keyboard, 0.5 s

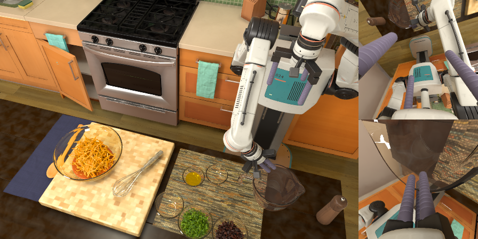R 375 979 593, 66 75 -5, -58 48 -66, 12. L 352 585 643, 0 100 0, -94 0 34, 116. Camera 1094, 0 76 66, 100 0 0

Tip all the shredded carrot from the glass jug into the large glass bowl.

R> d1 f17 x12
